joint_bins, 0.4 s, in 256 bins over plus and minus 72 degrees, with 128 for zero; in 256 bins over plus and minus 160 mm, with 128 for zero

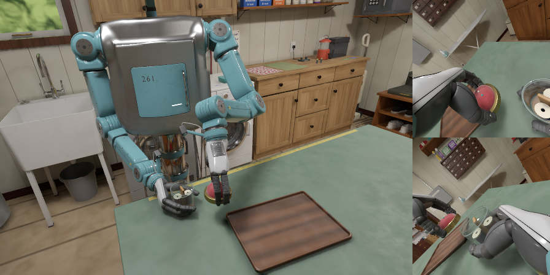R joints 5 0 -32 74 -11 5 104, 464 55 31, 34 93 -12, 93 -35 -12, 41, tips 16 19 123, 21 82 127, 5 67 125. L joints 34 18 -41 101 9 -84 44, 514 123 95, 0 -1 -100, -100 -4 0, 66, tips 14 -7 125, 24 -88 125, 6 -89 125. Torso joints 403. Camera 1017 32 511, -89 12 -44, 17 98 -6

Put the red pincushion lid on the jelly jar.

128 128 128 128 128 128 128 67 128 128 128 128 128 128 128 128 128 127 106 118 129 100 99 158 136 128 128 128 128 128 128 128 128 128 128
